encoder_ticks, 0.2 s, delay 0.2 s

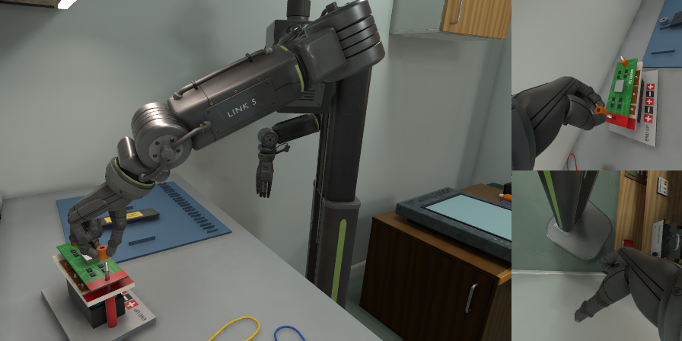R joints -58 10 -3 131 3 -71 -75, 86 -249 804, -5 -60 -80, 10 79 -60, 81, tips 13 -10 103, 18 89 104, 3 90 105, -11 90 102, -24 88 86. L joints 54 97 -81 86 116 -29 -30, 410 586 1010, 0 0 -100, -100 7 0, 7, tips 12 -30 104, 20 -51 105, 5 -49 105, -9 -36 47, -18 -35 43. Torso joints 844. Base. Camera 220 1046 1285, -6 -95 -31, -100 5 3
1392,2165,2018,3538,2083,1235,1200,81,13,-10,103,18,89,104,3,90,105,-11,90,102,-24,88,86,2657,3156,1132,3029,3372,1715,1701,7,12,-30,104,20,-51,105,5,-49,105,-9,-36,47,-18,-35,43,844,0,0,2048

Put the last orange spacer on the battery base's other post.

1393,2165,2018,3538,2083,1234,1200,81,13,-10,103,18,89,104,3,90,105,-11,90,102,-24,88,86,2667,3152,1095,3012,3473,1741,1612,0,13,-42,100,19,-45,103,5,-44,102,-9,-36,47,-18,-35,43,844,0,0,2048
